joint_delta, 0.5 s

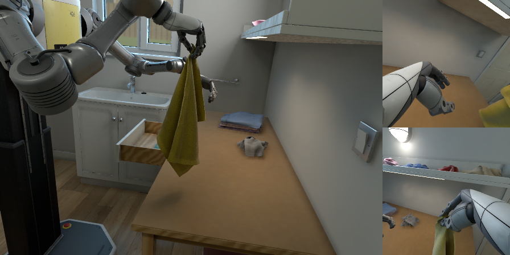R joints 49 46 -30 132 43 -80 81, 625 -89 1320, 18 54 -82, 98 0 21, 0, tips 18 45 134, 27 57 136, 4 52 136, -11 47 129. L joints 19 54 -24 114 62 -39 63, 646 234 1108, 7 -80 -59, -100 -9 1, 43, tips 14 -21 134, 24 -80 135, 6 -80 135, -12 -81 131. Torso joints 897. Base. Camera 729 -947 1363, -10 94 -33, 99 14 8

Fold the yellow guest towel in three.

R503487522500507467573500t504533482i493480490m502489493r500500500 L496490505532471485534501t500500500i500500500m500500499r500500500 B500500500
